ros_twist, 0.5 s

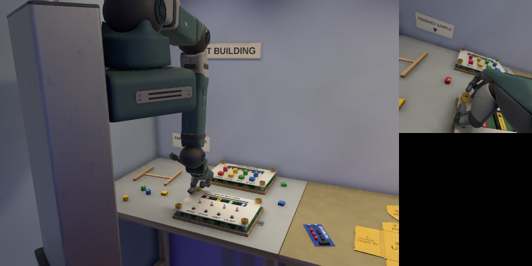R 412 300 33, -6 37 -93, 98 18 0, 18, tips 16 24 107, 17 71 108, 7 43 72. Base. Camera -223 -601 550, 56 78 -26, 81 -59 -1

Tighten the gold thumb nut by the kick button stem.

twist: {linear: {x: -0.015, y: -0.009, z: 0.051}, angular: {x: -0.08, y: -0.06, z: 0.12}}
gripper: {position: 0.018}
thumb: {thumb_x: 0.000, thumb_y: 0.000, thumb_z: 0.000}
index: {index_x: 0.000, index_y: -0.002, index_z: 0.000}
middle: {middle_x: 0.000, middle_y: 0.000, middle_z: 0.000}
cmd_vel: {linear: {x: 0.000, y: 0.000}, angular: {z: -0.002}}
